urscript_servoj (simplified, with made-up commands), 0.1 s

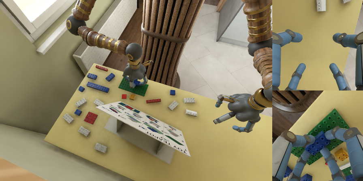R joints 59 44 -122 129 37 -99 78, 368 -72 743, 0 1 -100, 100 2 0, 25, tips 0 -22 176, 38 0 178, 0 22 176, -38 0 178. L joints 101 40 -93 125 44 -114 60, 450 461 844, -1 0 -100, -70 -71 0, 106, tips 0 63 179, 63 0 179, 0 -63 179, -63 0 179. Torso joints 353. Base. Camera 785 94 1493, -43 -16 -89, -35 94 0
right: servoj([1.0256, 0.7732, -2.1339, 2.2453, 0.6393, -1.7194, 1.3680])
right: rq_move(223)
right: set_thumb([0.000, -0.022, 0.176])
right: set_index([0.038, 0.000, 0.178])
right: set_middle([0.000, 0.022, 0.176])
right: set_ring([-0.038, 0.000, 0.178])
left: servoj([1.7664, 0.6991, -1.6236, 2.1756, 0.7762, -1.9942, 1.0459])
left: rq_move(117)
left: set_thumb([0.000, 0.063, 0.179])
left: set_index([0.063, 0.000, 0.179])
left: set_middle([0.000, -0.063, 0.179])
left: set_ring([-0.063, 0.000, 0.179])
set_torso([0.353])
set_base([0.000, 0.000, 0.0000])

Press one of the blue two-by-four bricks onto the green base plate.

right: servoj([1.0443, 0.7767, -2.1442, 2.2506, 0.6375, -1.7177, 1.3800])
right: rq_move(242)
right: set_thumb([0.000, 0.000, 0.161])
right: set_index([-0.005, 0.000, 0.153])
right: set_middle([0.000, -0.012, 0.153])
right: set_ring([0.005, 0.000, 0.153])
set_base([0.000, 0.000, 0.0001])
